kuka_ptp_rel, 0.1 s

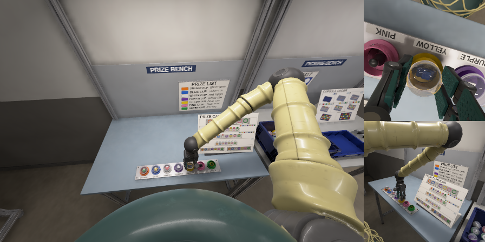R joints 102 35 41 132 67 53 -76, 472 -126 51, 0 0 -100, 7 100 0, 46. Torso joints 835. Base. Camera 130 -14 825, 69 -12 -71, -17 -99 0

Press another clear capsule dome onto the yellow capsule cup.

PTP_REL {A1 -0.04, A2 -0.06, A3 0.00, A4 -0.17, A5 0.08, A6 -0.08, A7 -0.12}
GRIP(36.1)
